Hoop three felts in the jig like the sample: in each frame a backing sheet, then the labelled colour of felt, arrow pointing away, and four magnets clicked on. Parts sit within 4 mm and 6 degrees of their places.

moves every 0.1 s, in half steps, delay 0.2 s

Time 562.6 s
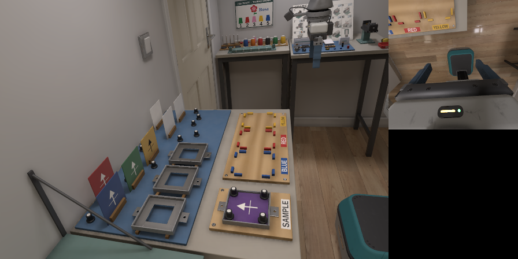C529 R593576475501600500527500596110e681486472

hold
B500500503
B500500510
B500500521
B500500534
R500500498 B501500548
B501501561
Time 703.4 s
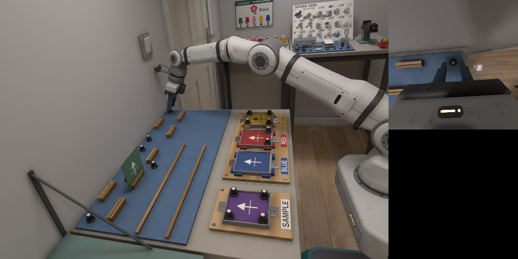C529 R457623519466594509527500596033e549561455

hold
hold
R500498500500498500468
hold
hold
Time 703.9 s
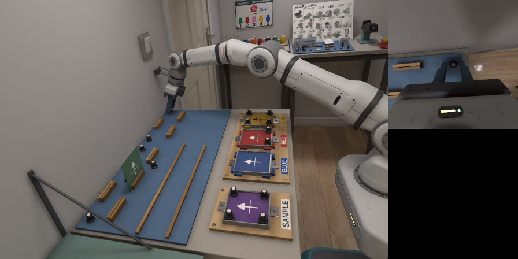C529 R457625519466594509527500596033e549562455

hold
hold
hold
hold
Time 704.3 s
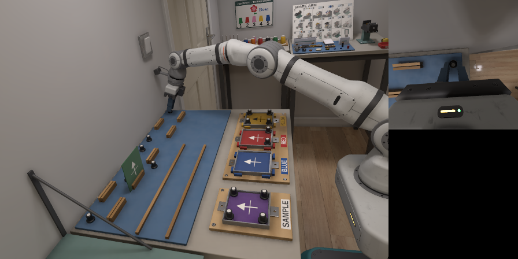C529 R457624519466594509526500597014e549562455

hold
R504486498
R508460494
R522450480
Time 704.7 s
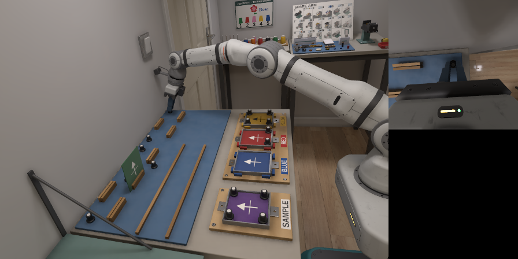C529 R457624519466594509526500597014e549562455

R547464459
R565480441
R579492429
R583500425
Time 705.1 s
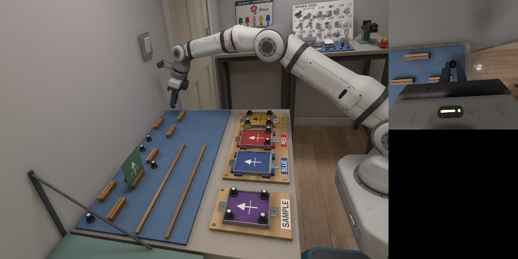C529 R464616513466593509526500597014e554549451

R585502425
R585502425
R585502425
R585502425
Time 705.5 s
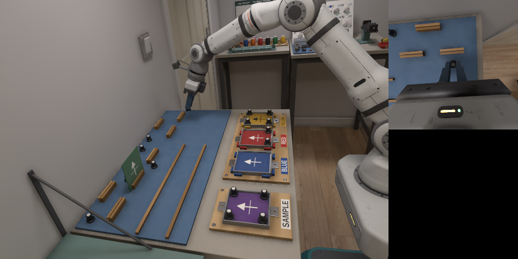C529 R481615497465593510526500597014e568527439

R585502425
R585502425
R583500425
R583500425
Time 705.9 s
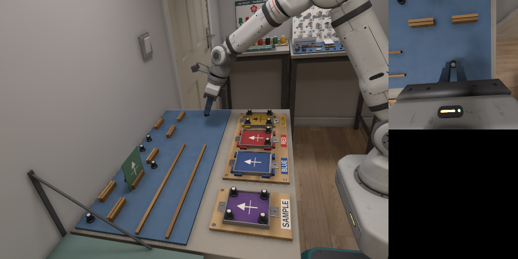C529 R502616479466593510526500597014e585512424

R583500425
R579500429
R573500435
R561504445
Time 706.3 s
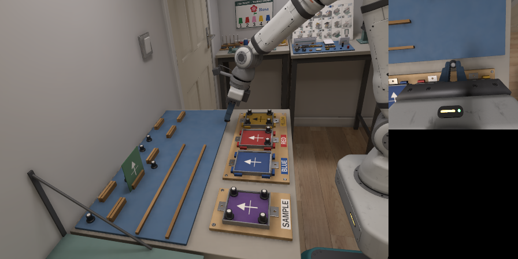C529 R520615463466593510526500597014e600505412

R545512461
R528516474
R512510488
hold
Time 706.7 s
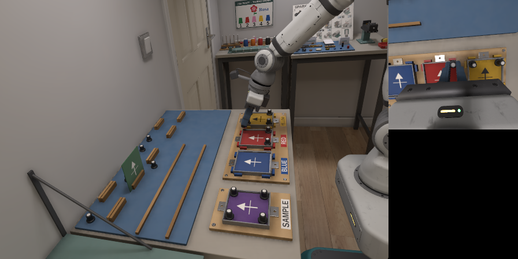C529 R531618454466594509526500597014e608503405

hold
hold
hold
R498508502
R498516502
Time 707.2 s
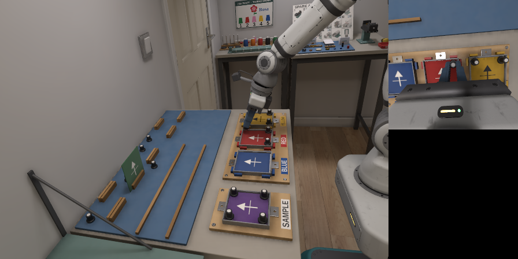C529 R531618453466594509526500597014e609503405

R498520502
R500516500
hold
hold
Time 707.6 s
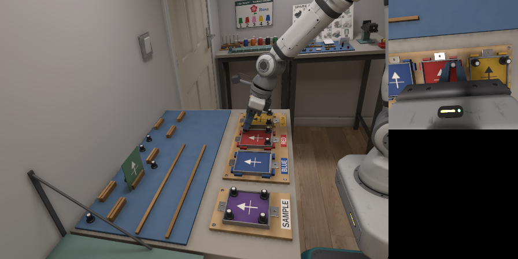C529 R531621454466594509526500597014e606503407

R498504502
hold
R498504502500500500519
hold
hold
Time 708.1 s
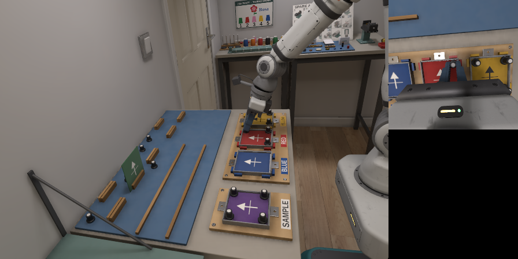C529 R531621453466594509526500597014e606503407

hold
hold
hold
R500496498
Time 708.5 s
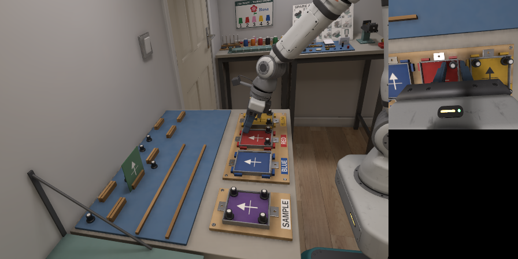C529 R531622454466594509526500597033e606503407

R494478498
R482462500500500498500
R448470503
R414490506498500496500
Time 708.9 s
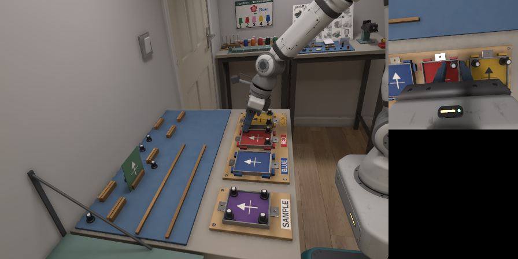C529 R530619453466594509526500597033e607503407

R394500510
R390500512498500496500
R392498510498500496500
R390500510498500496500
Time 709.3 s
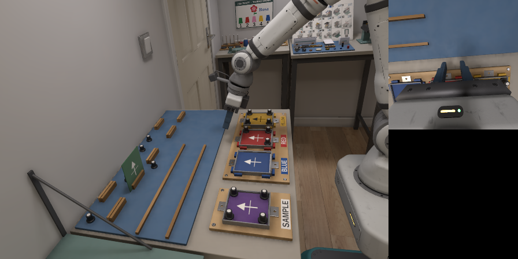C529 R508616456470595508526500597033e592507413

R388500510
R390498510500500498500
R390498510500500496500
R390500510498500496500
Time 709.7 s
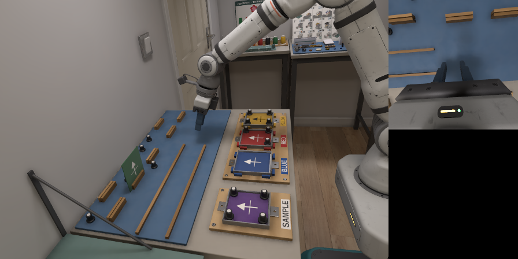C529 R484616458473596507526500597033e574515418

R390502510498500498500
R394502512500500498500
R402502510500500498500
R412504508
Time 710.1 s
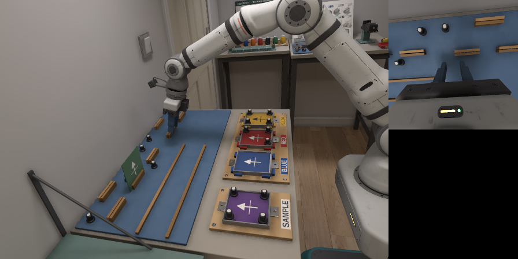C529 R460617460476597507526500596033e556529423

R430504507500500500500
R446504505
R470502503
R490500502
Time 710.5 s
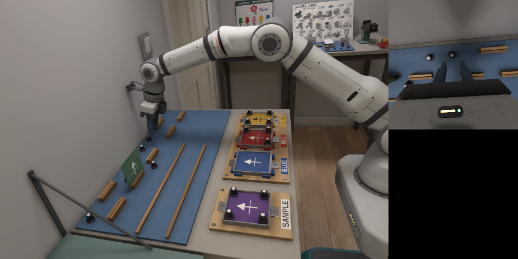C529 R445618461478597506526500597033e545541425

hold
hold
hold
R498514500
R494528502
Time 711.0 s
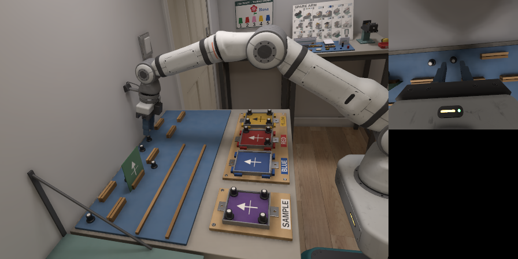C529 R443618462477597506526500597033e542545426

R492532504
R494524504
R498514500
hold
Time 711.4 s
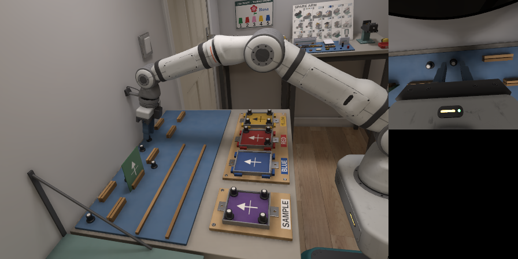C529 R442623462477597506526500597033e541548426

hold
R500498500
R500498500500502500468
hold
hold
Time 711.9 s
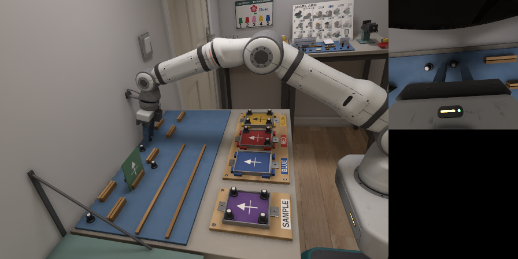C529 R441625462477597506526500597033e540549426

hold
hold
hold
R500496500
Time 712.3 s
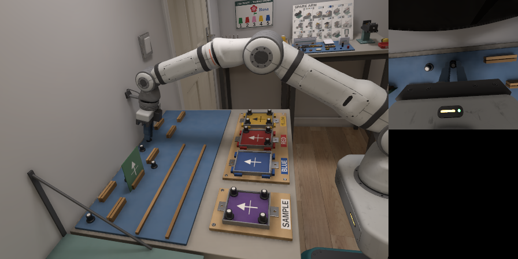C529 R441625462477597507527500596014e540549426

R504474500
R512454496
R540454489
R568472479
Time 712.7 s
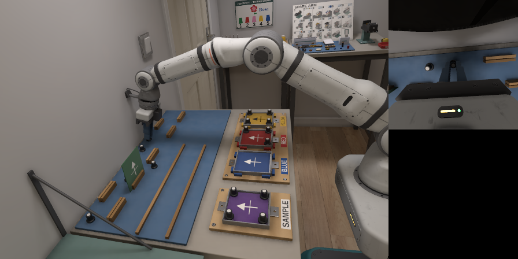C529 R441623462477597507527500596014e541548426

R589484472
R597494470
R599500470
R599502470
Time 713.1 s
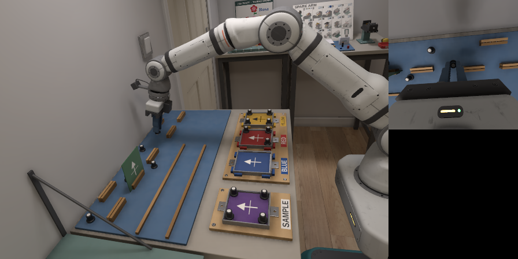C529 R454616458477597507527500596014e552533422

R599500468
R599500468
R597500470
R597500470498498498500
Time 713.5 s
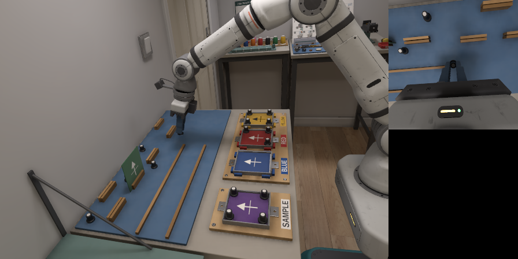C529 R478616451476597507527500596014e572516415

R599500468
R599500470
R597500470
R593500472
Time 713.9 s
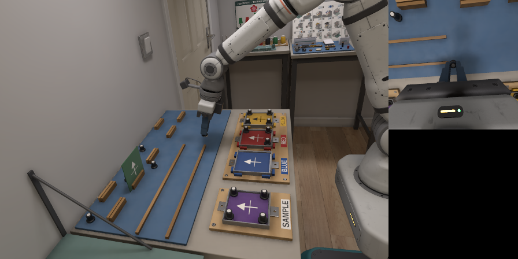C529 R500616444477597506526500596014e589508410

R584500473
R574502477
R554508483
R536514489
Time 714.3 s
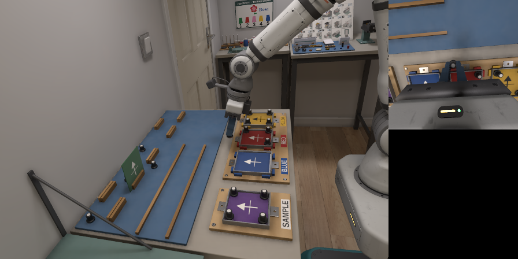C529 R517616438477597506526500596014e601504405

R518512494
hold
hold
hold
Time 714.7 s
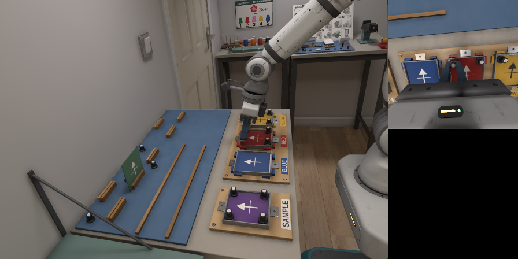C529 R526618435477597506526500596014e607503403

R500500500
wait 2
R498510500
R498518500
R500520500
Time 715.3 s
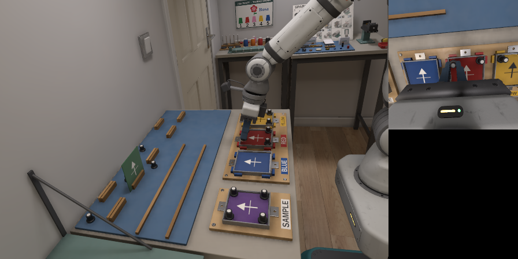C529 R526618435477597506526500596014e607503403

R500516500
hold
hold
R500504500500500500519
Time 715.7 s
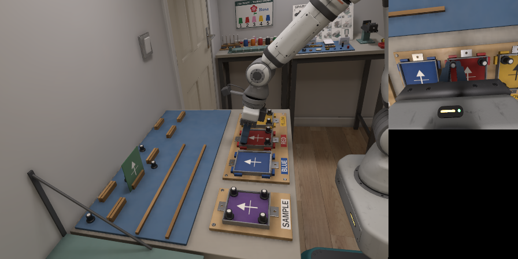C529 R526622435477597506526500596014e604503404

hold
hold
hold
hold
hold
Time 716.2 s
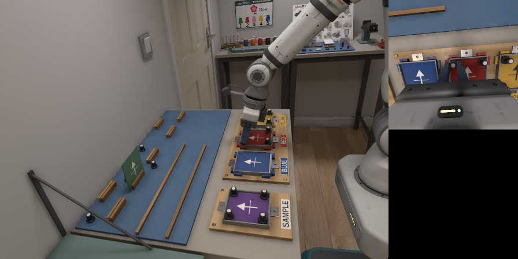C529 R526622435477597506526500596027e604503404

R500496500
R496476496
R488456492500500498500
R464454483498500496500
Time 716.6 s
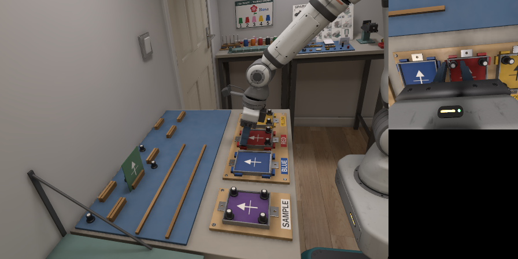C529 R526621435477597506526500596033e605503403

R432462479498500494500
R414468475498500492500
R408466472498500492500
R408466472498500494500
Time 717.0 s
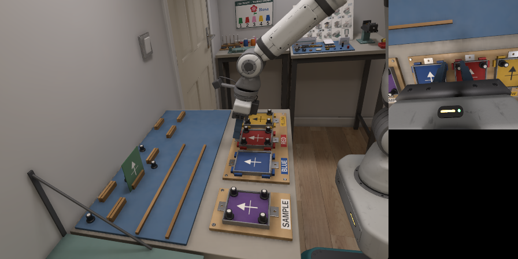C529 R518613432480598505526500596033e603503403

R406468472496500494500
R406468472496500492500
R406468472498500494500
R406476472498500496500
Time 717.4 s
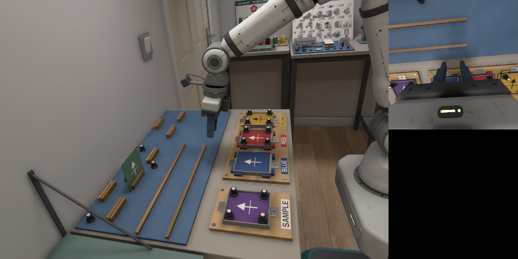C529 R495605426486599503527500596033e584509405

R405482470498500496500
R403490470498500496500
R403496470
R403500468500500498500
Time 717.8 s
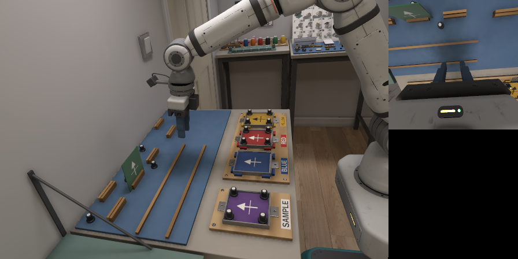C529 R474600419491600502527500596033e566518404

R401502468
R401504468
R405504470498500500500
R416512473
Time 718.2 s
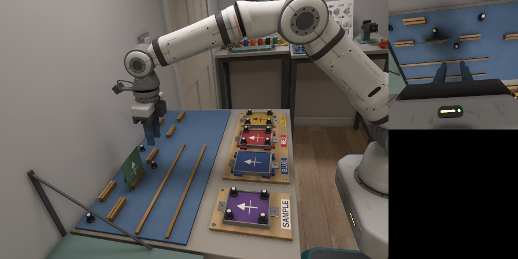C529 R455600413493600502527500596033e552529403

R426524479500500500500
R446538485500500500500
R468558491
R486564500
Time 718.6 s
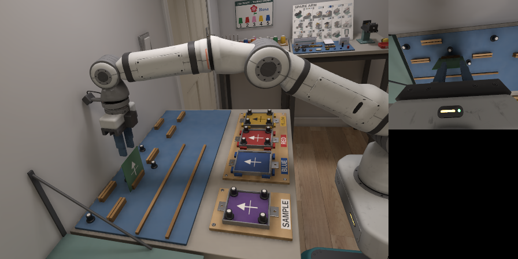C529 R437603408494600502527500596033e533552401

R496554502
R498538502
R498516500
hold
